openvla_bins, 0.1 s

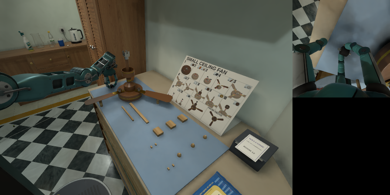R -271 -98 1072, 2 81 58, 55 47 -69, 45, tips 0 -50 153, 18 10 155, -19 11 156. Base. Camera 566, -2 -81 -58

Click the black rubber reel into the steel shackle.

128 124 125 128 128 128 54 128 128 128 128 128 128 128 128 128 128 128 128
